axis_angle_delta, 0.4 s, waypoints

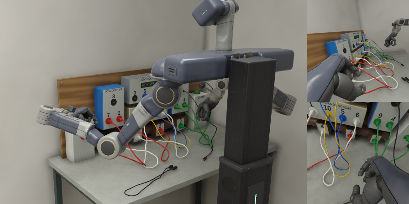R 439 -253 176, -15 37 -92, 96 -18 -23, 13, tips 17 27 106, 17 67 108, 6 44 74, -10 40 66, -21 39 60. L 477 325 244, -11 -67 -74, -58 64 -50, 12, tips 15 -27 124, 15 -66 125, 7 -44 74, -10 -40 66, -21 -39 59. Base. Camera -968 939 769, 81 -52 -26, -54 -84 1

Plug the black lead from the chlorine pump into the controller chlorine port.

right position: -5.7 0.5 -7.4; rotation: 0.28 -0.30 0.91 26.4; gripper: 1.3; thumb: 0.0 0.0 0.1; index: 0.0 0.0 0.0; middle: 0.0 0.0 0.0; ring: 0.0 0.0 -0.1; little: -0.1 0.0 -0.1
left position: 0.0 0.0 0.0; thumb: 0.0 0.0 0.0; index: -0.1 0.0 0.0; middle: 0.0 0.0 -0.1; ring: 0.0 0.0 0.0; little: 0.0 0.0 0.0
base: 0.0 0.0 0.0
